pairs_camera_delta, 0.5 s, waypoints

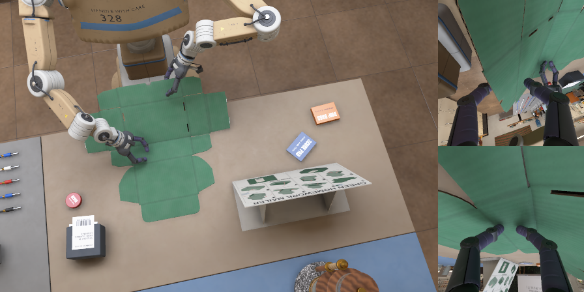R -290 30 1600, 51 36 78, 18 -93 31, 21, tips 0 -21 147, 0 17 146. L -197 -225 1561, -49 56 66, 20 81 -54, 43, tips 0 31 146, 0 -29 146. Base. Camera 1545, 1 -33 -94

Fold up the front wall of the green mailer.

R: position x=+5 y=-56 z=-23 rotation rx=-0.1 ry=-7.3 rz=-10.3 grip=-1 thumb thumb_x=+0 thumb_y=+1 thumb_z=-1 index index_x=+0 index_y=+1 index_z=+0 | L: position x=-12 y=-4 z=+113 rotation rx=-8.5 ry=-0.4 rz=+5.6 grip=+2 thumb thumb_x=+0 thumb_y=+1 thumb_z=-1 index index_x=+0 index_y=-2 index_z=+0 | base forward=+0 left=+0 turn_left=+0.0
